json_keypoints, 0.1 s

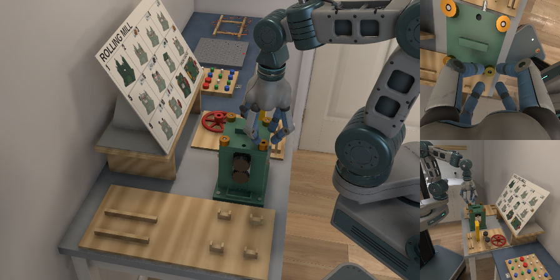R 358 215 204, 0 0 -100, -99 -14 0, 39, tips 0 -28 157, 29 0 157, 0 29 157, -29 0 157. Base. Camera -187 835 849, 60 -49 -63, -63 -77 0
{"arm": {"points": [357.8, 215.4, 324.3, 386.8, 219.4, 204.2, 328.5, 211.1, 204.3], "thumb": [0.0, -28.5, 156.9], "index": [28.9, 0.0, 156.9], "middle": [0.0, 29.4, 156.8], "ring": [-29.1, 0.0, 156.8]}, "base": [0.0, 0.0, 0.000]}

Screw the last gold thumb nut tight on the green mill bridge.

{"arm": {"points": [357.8, 215.4, 324.3, 382.6, 218.8, 204.2, 332.8, 211.7, 204.3], "thumb": [0.0, -23.5, 155.9], "index": [22.9, 0.0, 154.9], "middle": [0.0, 23.4, 154.8], "ring": [-23.1, 0.0, 154.8]}}
